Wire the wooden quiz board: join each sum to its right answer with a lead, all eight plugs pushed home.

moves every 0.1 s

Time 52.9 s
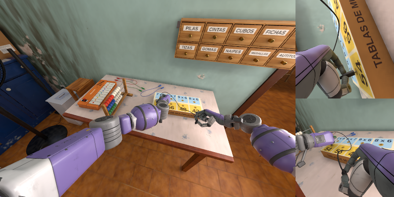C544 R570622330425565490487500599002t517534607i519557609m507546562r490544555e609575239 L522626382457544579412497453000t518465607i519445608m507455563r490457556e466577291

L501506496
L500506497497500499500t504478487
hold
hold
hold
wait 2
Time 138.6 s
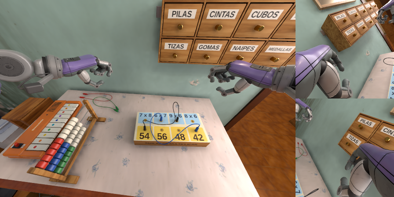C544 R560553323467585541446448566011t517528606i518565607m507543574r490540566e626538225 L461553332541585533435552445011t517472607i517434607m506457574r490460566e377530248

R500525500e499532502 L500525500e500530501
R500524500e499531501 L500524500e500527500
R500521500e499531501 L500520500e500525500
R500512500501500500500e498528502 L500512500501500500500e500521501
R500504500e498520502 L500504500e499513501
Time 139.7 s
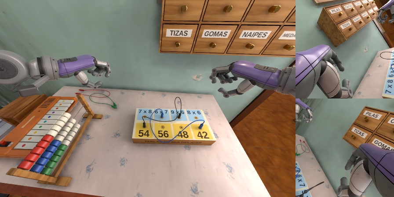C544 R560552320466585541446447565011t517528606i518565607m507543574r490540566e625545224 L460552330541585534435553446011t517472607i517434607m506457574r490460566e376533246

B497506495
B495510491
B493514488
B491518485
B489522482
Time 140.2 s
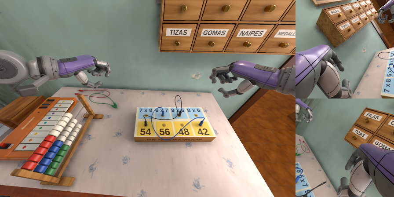C544 R560552320466585541446447565011t517528606i518565607m507543574r490540566e624545224 L460552330540585534434553446011t517472607i517434607m506457574r490460566e376533246

B488525479
B487527477
B486530474
B484532472
B483534471
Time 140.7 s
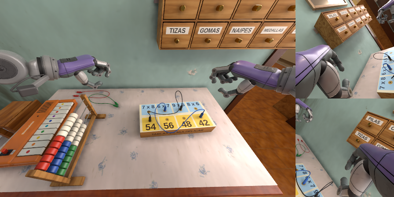C544 R560552320466585541446447565011t517528606i518565607m507543574r490540566e625545224 L460552330540585534435553446011t517472607i517434607m506457574r490460566e376533246

B482537469
B482538467
B482539466
B481541465
B480541465
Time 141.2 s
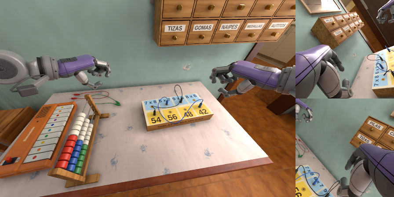C544 R560552320466585541446447565011t517528606i518565607m507543574r490540566e624545224 L460552330540585534434553446011t517472607i517434607m506457574r490460566e376533246

B480541465
B481540466
B482540467
B482538467
B482536468
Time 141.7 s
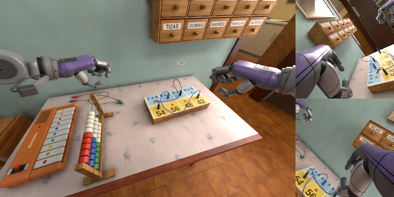C544 R560552320466585541446447565011t517528606i518565607m507543574r490540566e623545221 L460552330540585534435553446011t517472607i517434607m506457574r490460566e375533247

B483536469
B484534472
B485530475
B487527476
B488525478
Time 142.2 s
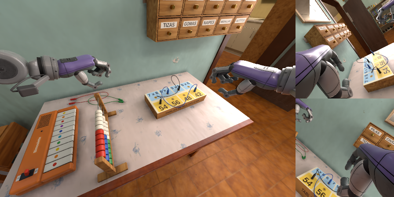C544 R560552320466585541446447565011t517528606i518565607m507543574r490540566e624545222 L460552330541585534435553446011t517472607i517434607m506457574r490460566e376533247

B490521482
B491518485
B493514488
B495510491
B496507494
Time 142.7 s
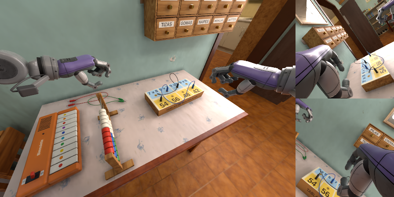C544 R560552320466585541446447565011t517528606i518565607m507543574r490540566e625545224 L460552330541585534435553446011t517472607i517434607m506457574r490460566e377533246

hold
hold
hold
hold
hold
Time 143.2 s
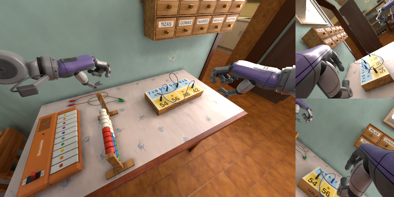C544 R560552320466585541446447565011t517528606i518565607m507543574r490540566e625545224 L460552330540585534435553446011t517472607i517434607m506457574r490460566e376533246

hold
hold
L498501504499499500500
L493502510498497499500
L488505518496496498500
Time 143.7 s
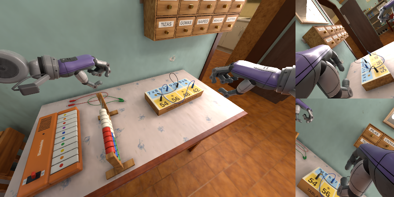C544 R560552320466585541446447565011t517528606i518565607m507543574r490540566e625545224 L459552332540585533436552444011t517472607i517434607m506457574r490460566e377534247

L483507524494494498500
L479510530493493497500e505509513
L475513534491492496500e506510515
L474517536489491496500e508511519
L474520537487491496500e511513523
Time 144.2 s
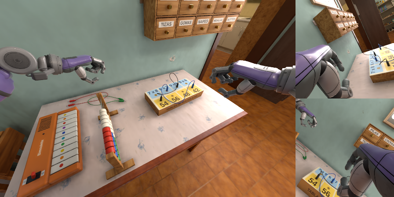C544 R560552320466585541446447565011t517528606i518565607m507543574r490540566e625545224 L448558347542587525447546429011t517472607i517434607m506457574r490460566e380540254

L474523537486491495500e513512525
L477525534485492495500e514509525
L479526532485492496500e516508527
L483524529485493496500e518507527
L486524526485494496500e519504527
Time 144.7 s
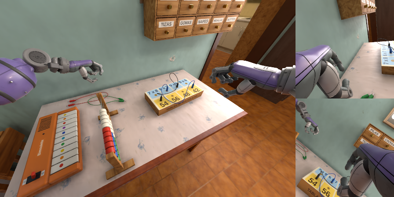C544 R560552320466585541446447565011t517528606i518565607m507543574r490540566e625545224 L437571364548588507461528412011t517472607i517434607m506457574r490460566e388545268

L489521521486495496500e519501526
L491519518486496497500e520499525
L494514515488496497500e519499522
L496511512490497498500e517497519
L497508509492497498500e513494515
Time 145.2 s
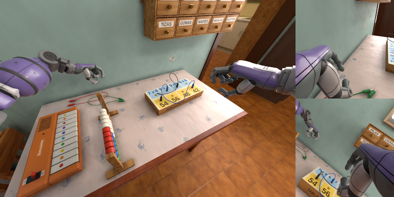C544 R560552320466585541446447565011t517528606i518565607m507543574r490540566e625545224 L433580372554584490469509405011t517472607i517434607m506457574r490460566e398545281

L498505506493498499500e512496512
L498504504495498499500e509498509
L499503503497499499500
hold
hold
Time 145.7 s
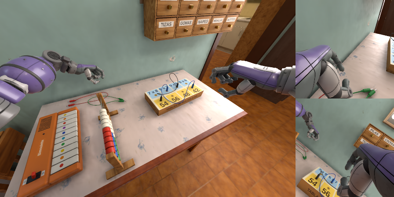C544 R560552320466585541446447565011t517528606i518565607m507543574r490540566e625545224 L432582374556582485471502404011t517472607i517434607m506457574r490460566e402544285

hold
L508502498500502501500
L518507497500504500500
L526524496500505500500
L529543496501505500500
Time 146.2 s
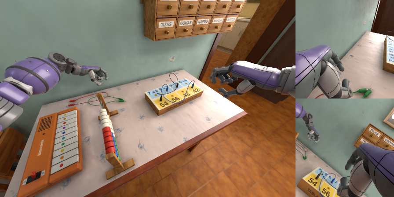C544 R560552320466585541446447565011t517528606i518565607m507543574r490540566e625545224 L438586373555582483467502406011t517472607i517434607m506457574r490460566e404547286

L527557496501505500500
L522559496501505500500
L512539497
L504514499
hold
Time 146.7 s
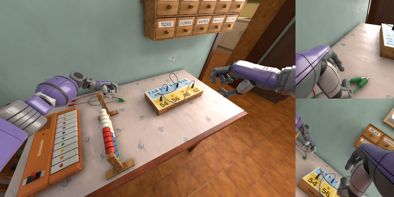C544 R560552320466585541446447565011t517528606i518565607m507543574r490540566e625545224 L447607371553582480461503408011t517472607i517434607m506457574r490460566e411557287

hold
hold
hold
L500499501
hold
L500499501
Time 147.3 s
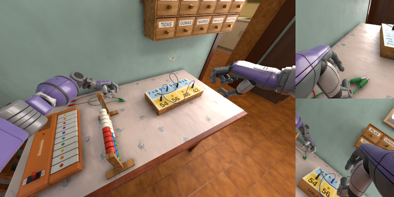C544 R560552320466585541446447565011t517528606i518565607m507543574r490540566e625545224 L447607372553582480461503408011t517472607i517434607m506457574r490460566e411557287

hold
hold
hold
L511508497e498501499
L520515494
L518517494500500499500
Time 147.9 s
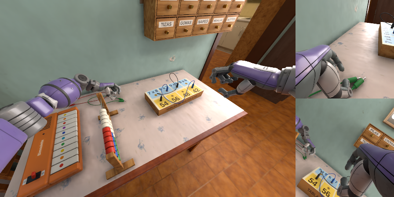C544 R560552320466585541446447565011t517528606i518565607m507543574r490540566e625545224 L452611370553582480461503408011t517472607i517434607m506457574r490460566e411557287

L511515497
L505513499
L502512499
L500509500
L501507500
